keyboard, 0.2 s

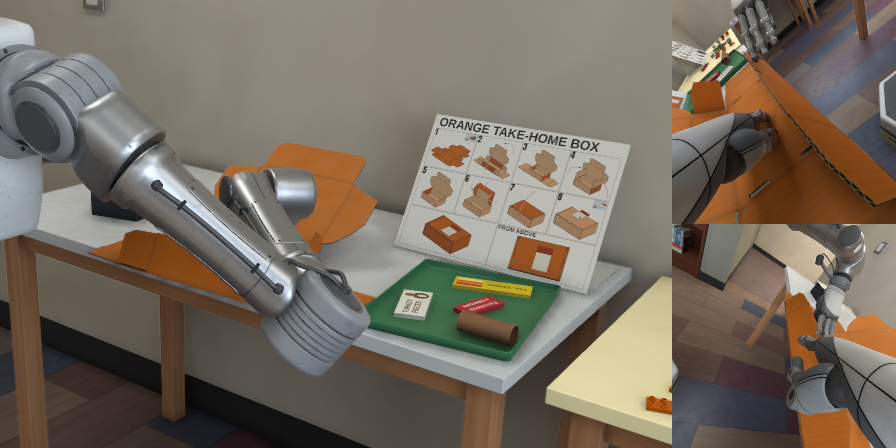R -132 590 1420, 0 100 0, -56 -1 83, 54, tips 29 91 95, 29 156 103, 5 165 110, -23 153 109. L -292 638 1697, -7 99 8, -81 -10 58, 41, tips 30 -105 101, 27 -155 105, 2 -169 105, -20 -156 106. Base. Camera 1394, 1 31 95, 100 -4 0

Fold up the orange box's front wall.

R> d13 f2 w17 k2 l2 thumb 0 0 2 ring 3 2 -3 L> x15 middle 2 0 0 ring 0 -2 -4
